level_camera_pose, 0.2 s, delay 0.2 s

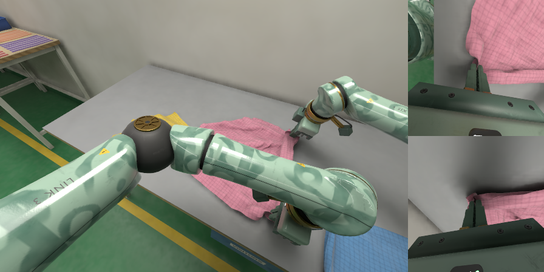R 323 438 407, -2 96 29, -49 24 -84, 2. L 176 438 129, -6 98 18, 48 -13 87, 2. Base. Head 0 48. Camera 616, 0 74 67, 100 0 0
R581609352498596529451524416002 L544609282494598518548487587002 B500500500 E500500

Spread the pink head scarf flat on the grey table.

R581610352498596529451524416000 L544610282495598518548487587000
